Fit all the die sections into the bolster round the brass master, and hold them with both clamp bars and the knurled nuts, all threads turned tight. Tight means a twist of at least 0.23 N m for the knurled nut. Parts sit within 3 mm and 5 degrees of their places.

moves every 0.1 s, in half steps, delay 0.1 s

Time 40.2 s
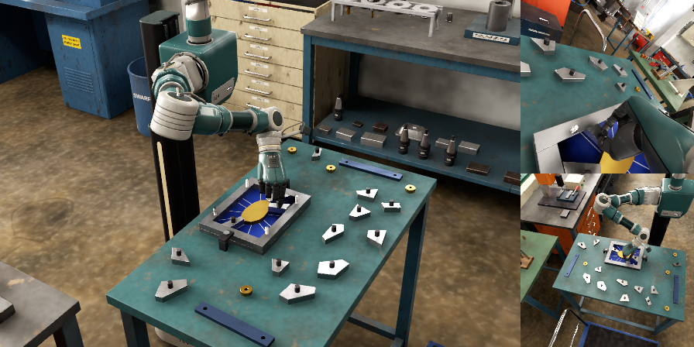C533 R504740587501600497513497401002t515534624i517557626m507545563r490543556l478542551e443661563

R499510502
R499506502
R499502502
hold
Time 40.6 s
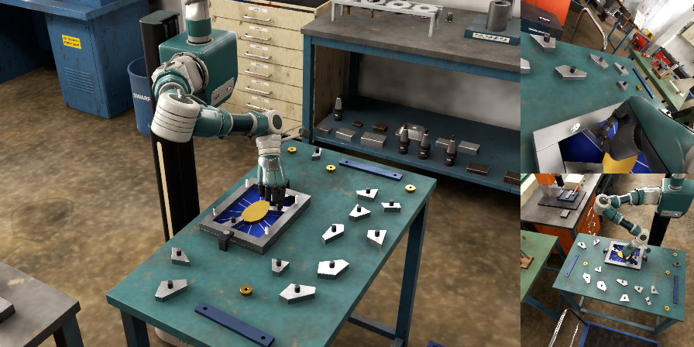C533 R504742587501600497513497401002t515534624i517557626m507545563r490543556l478542551e444662563

hold
Rt501505499i500495499
R499496502t501500500i500500501
R499488502t500499500i500501500
R501476503t500499499i500502499
R508460501t500498500i500502499
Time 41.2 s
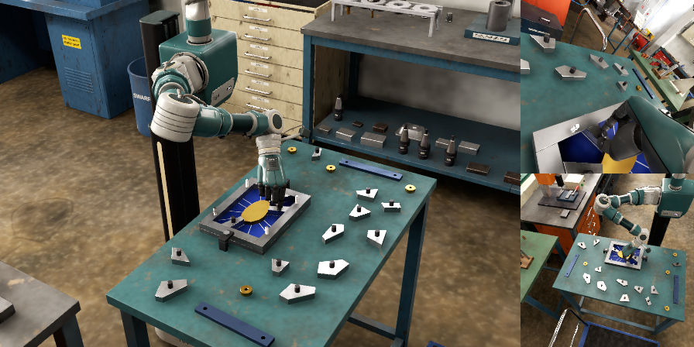C533 R504741587501600497513497401005t515532625i516558626m507545563r490543556l478542551e443661563

R521452495t500498500i500503500
R550462480500498500500t500493500i499509500m500500503r500500503l500500502
R579478469502496501500t500495500m500499507r500498506l501498505e535482510
R600492459502496501500t500497500i499505500m500499504r500499504l501497505e552486514
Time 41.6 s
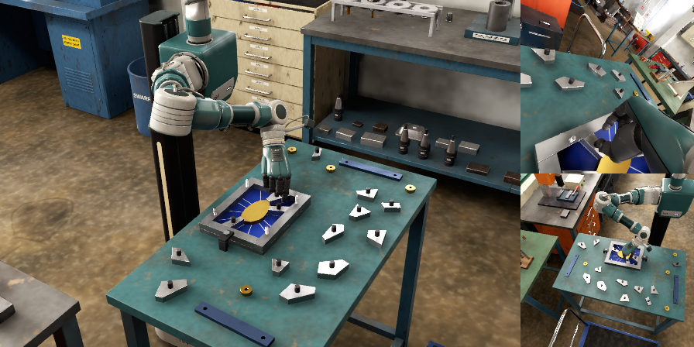C533 R509734585501600497513497401010t515529624i516562626m507545564r490543557l478542551e443658563

R607496456500496500500m500499506r500497504l501498504
R608498454500494500500m500499504r500498504l500500503
R608498454501494498500m500499504l500500503
R608498454501494498500m499500502
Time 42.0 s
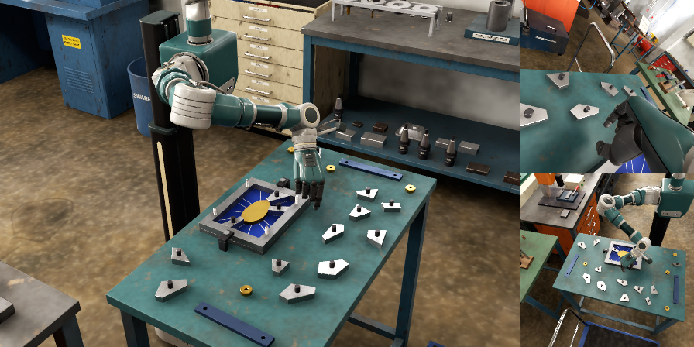C533 R534732574500600498517498401014t515526624i515568626m507543572r490540564l478539558e459657568

R610498454501494498500m499500502r500501501
R607500456499494497500r500501501
R600504457499496497500
R585514465499496497500
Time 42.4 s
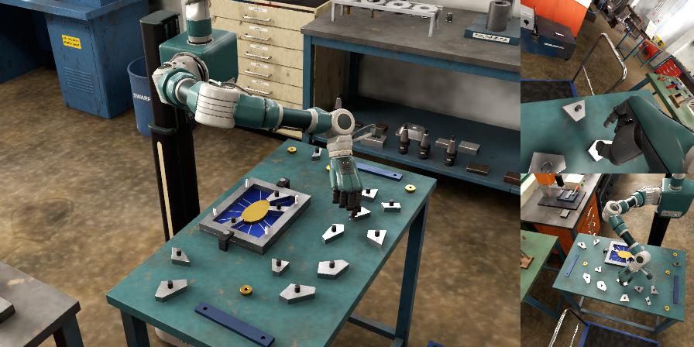C533 R554732566500600499520499402014t515526624i515568626m506543574r490540565l478539559e470659572

R565526472
R538534484
R517534493
R504522499
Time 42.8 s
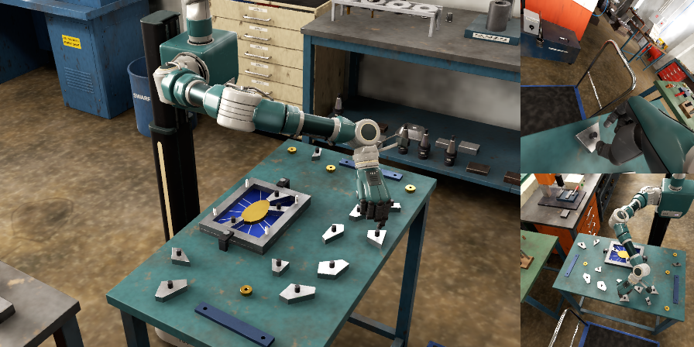C533 R568737560501600499522499402014t515526624i515568626m506543574r490540566l478539559e481665578

R499510502
R499500502500498500500
hold
R499498502500500500500
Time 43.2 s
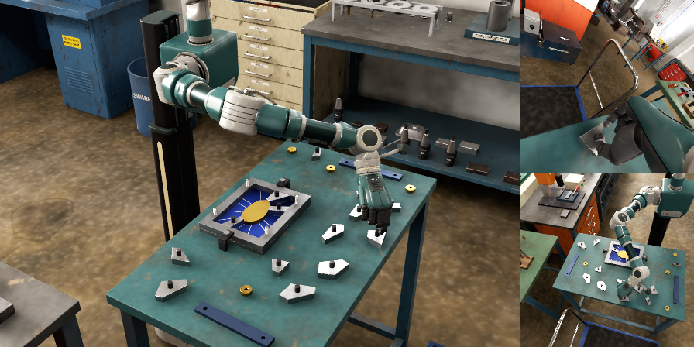C533 R569740559501600499522499403014t515526624i515568626m506543574r490540566l478539559e481667578

hold
R497500503t500503500i500496500
R496510505500498500500t500505500i500494500
R496522505500496500500t500505500i500493500
R498524506t500504500i500493500
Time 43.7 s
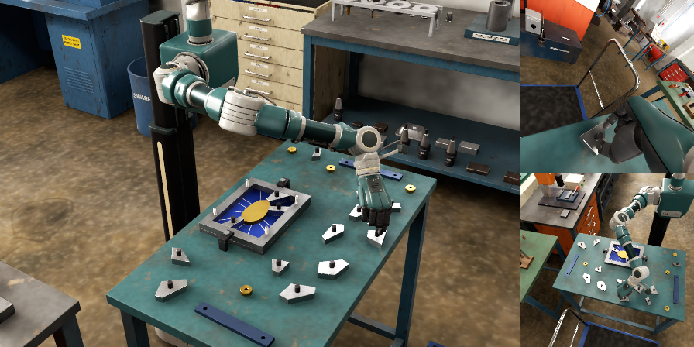C533 R568741559501600499523499403009t515529624i515563626m506543574r490540566l478539559e481667578

R499518504t500504500i501493500
R499510504t500504500i501493500
R499506504t500504500i500498499
Rt500503499i501494498
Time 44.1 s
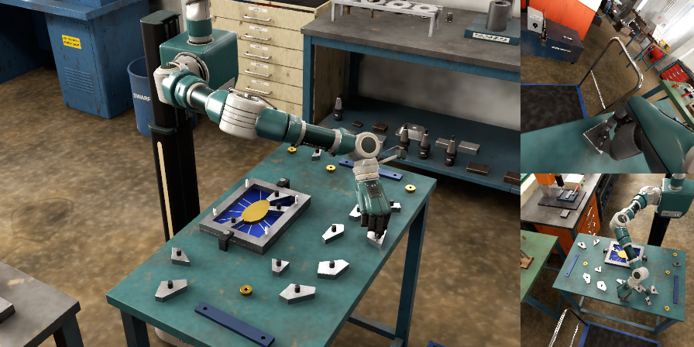C533 R568745559501600499524499403003t515533625i516558627m506543574r490540566l478539559e482669578

Rt501507498i502490496m500500497r500500498l501500498
Ri502489497r500500497
R499502504m501500497l501500497
Rt500507498m501500497r500500497
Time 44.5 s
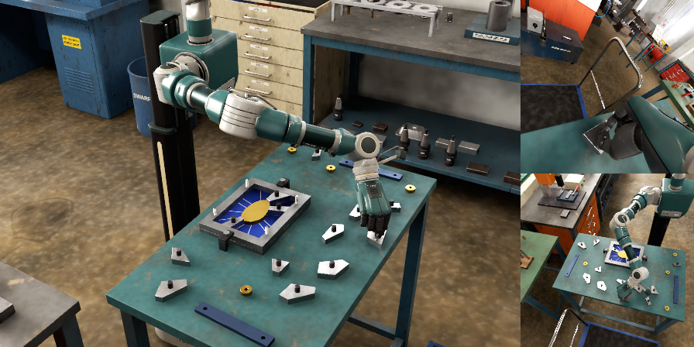C533 R568745559501600499524499403002t515533625i516557626m506543572r490540564l479539557e482670578

Rm500500497r500500497l500500498
Rm500500497r500500497l500500498
hold
Rt501510497i502489496m500500497r500501498l500501498
Rt501511497i502487496m500500497r500501498
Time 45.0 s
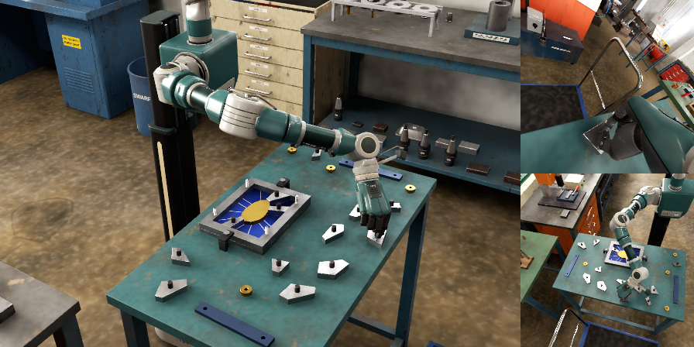C533 R568745559501600499524499403002t515533624i516556626m506543567r490540560l479540554e482670578

R499500504i502487495m500500497r500501498l500501498
R501488504m500501498r499501498l500501498
R498472506t501512496m500501498e501480503
R496446505e494466500
